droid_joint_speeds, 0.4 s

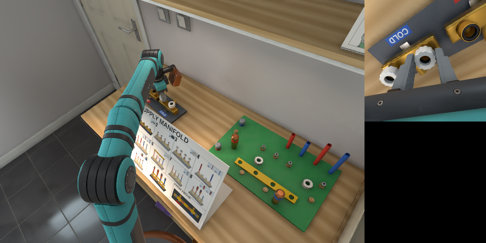R joints -44 17 82 0 81 62, 613 538 78, 0 0 -100, 31 95 0, 33. Base. Camera 269 -177 833, 32 54 -78, 76 -64 -13

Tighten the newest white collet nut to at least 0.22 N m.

[0.00, 0.00, 0.00, 0.00, 0.00, 2.04, 0.78, 0.000, 0.000, 0.000]
